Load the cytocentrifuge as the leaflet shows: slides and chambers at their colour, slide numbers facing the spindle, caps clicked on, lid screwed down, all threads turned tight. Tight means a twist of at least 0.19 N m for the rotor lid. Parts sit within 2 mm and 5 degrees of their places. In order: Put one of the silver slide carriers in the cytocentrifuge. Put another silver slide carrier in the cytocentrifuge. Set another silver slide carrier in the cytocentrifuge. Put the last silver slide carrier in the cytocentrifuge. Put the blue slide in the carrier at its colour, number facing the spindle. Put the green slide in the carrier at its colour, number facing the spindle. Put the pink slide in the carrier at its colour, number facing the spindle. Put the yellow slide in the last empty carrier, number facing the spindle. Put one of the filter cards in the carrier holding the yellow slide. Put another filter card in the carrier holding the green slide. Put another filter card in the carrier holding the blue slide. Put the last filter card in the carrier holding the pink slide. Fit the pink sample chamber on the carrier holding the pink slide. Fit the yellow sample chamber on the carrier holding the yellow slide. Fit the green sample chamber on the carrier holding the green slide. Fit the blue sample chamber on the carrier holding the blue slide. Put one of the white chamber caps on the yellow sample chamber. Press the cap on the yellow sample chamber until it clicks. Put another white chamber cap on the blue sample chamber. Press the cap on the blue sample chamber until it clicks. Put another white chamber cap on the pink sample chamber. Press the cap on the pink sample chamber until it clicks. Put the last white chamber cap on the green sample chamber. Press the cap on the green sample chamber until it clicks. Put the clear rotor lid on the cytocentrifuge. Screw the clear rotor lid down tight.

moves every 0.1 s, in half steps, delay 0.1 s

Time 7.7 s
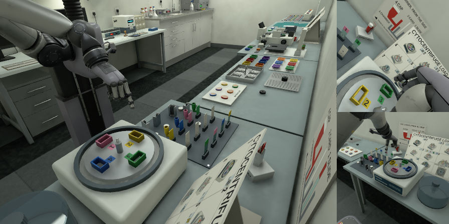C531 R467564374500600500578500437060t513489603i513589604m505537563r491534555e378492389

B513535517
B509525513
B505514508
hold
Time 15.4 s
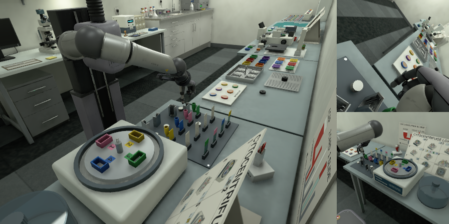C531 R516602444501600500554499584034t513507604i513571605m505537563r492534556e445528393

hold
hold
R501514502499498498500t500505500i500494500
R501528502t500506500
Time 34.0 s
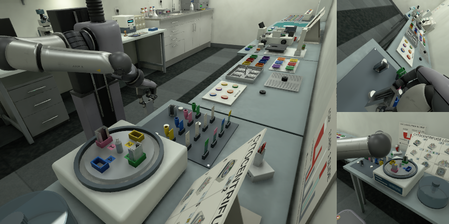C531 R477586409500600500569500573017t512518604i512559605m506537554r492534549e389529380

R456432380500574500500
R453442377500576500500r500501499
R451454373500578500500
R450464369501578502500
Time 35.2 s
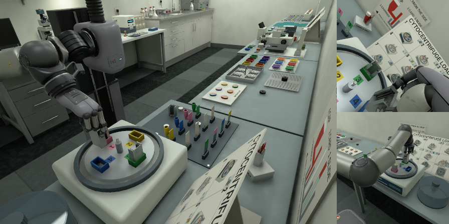C531 R452571344501600501585500448017t512518604i512559605m506538553r492536547e367540388

R500532494
R502514499498502501500
hold
hold
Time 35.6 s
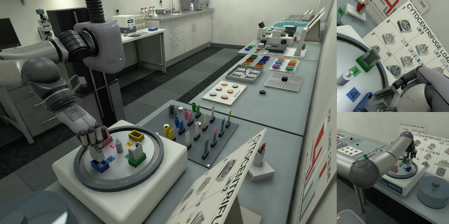C531 R451578340500600501582500442017t512518604i512559605m506538553r492536547e366541388

hold
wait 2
R501506502501500502500
R499514503
R498518501
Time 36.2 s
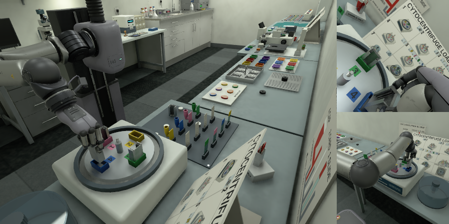C531 R451579341500600501582501442017t512518604i512559605m506538553r492536547e366541388

R498518501
R501518502
R501520502
R501522502
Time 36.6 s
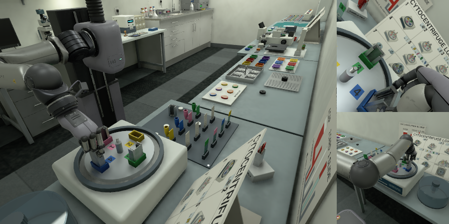C531 R451582340499600501582501442017t512518604i512559605m506538553r492536547e366542388

R501522502
hold
R501506502
hold
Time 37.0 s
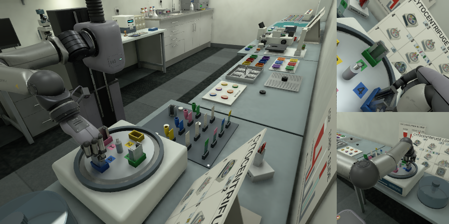C531 R451586340499600501582501442017t512518604i512559605m506538553r492536547e366542388

hold
Rt500509498i501491498
R501500502502498499500t499500500i500499500
Rt500499500i500502500
R501496502t500498500i500503500
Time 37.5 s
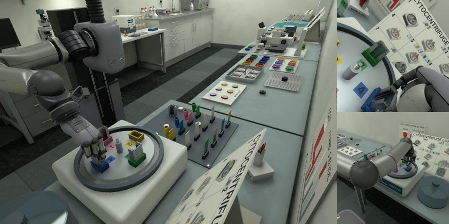C531 R451586340500600501582501442018t512517604i512559605m506538553r492536547e366542388

R503482501t500497500i500504500
R504466505t500492500i500508500m500499502r500499502
R521464528498500501500t500491500i500509500m500499506r500499504
R539472560498498501500m500499507r500500505
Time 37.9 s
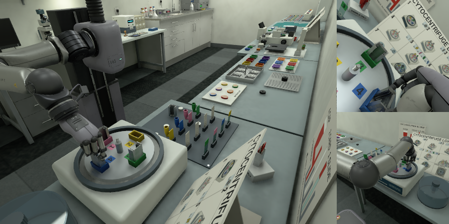C531 R451584340500600502582501443023t512515604i512563605m506538553r492536547e366542388

R561486591498494501500t501497500m500499506r500499505
R575498611500492500500m500500504r500499504
R582508623500492500500r500499504
R584512629500492500500m500501502
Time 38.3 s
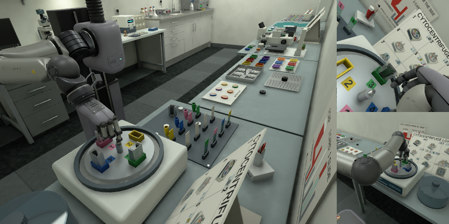C531 R460580353499600501584501445033t512507604i512571605m506536560r492534553e369539387

R581516632500490500500
R576518632502490499500e570460476
R572522633502490499500e583462478
R569528635502492499500e595464480
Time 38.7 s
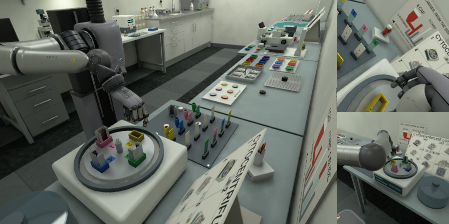C531 R474583376499600500586501450034t513507604i512571605m506537562r492534556e379532383

R565532636499492498500e607466484
R559536638499492498500
R555538639499492498500
R551542639502492499500
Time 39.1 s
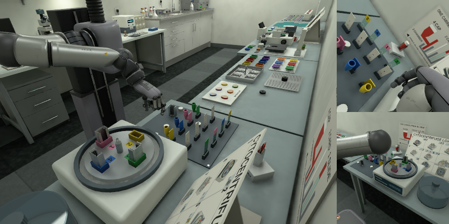C531 R484587396499600500588501453034t513507604i512571605m506537562r492534556e397525380

R549544640502492499500
R546544637502492499500e641512531
R543542629500492500500e633524538
R539540618499492498500e618526544
